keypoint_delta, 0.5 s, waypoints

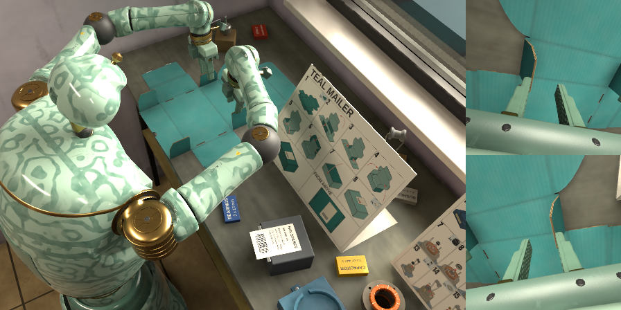R 7 1030 978, -9 98 15, 50 18 -85, 36. L -82 1031 1120, 10 98 -15, 51 -17 -84, 37. Base. Camera 1116, 0 80 60, 100 0 0

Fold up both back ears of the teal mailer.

R502562499474467541454485575 L499561505523470460545486424 B500500500
